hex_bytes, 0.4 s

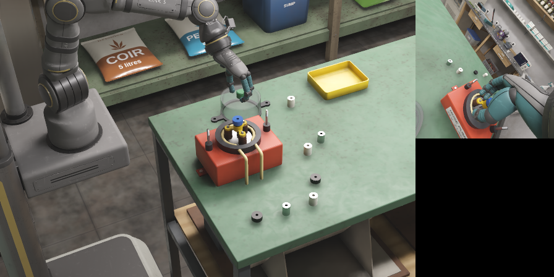R 27 1010 1347, 0 100 0, 64 0 -77, 30, tips 12 18 104, 20 61 105, 5 61 105. Base. Camera 1173, -3 65 76, 100 5 0

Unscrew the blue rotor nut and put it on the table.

6B09799298098079269EA800800800800800800800800800800800800
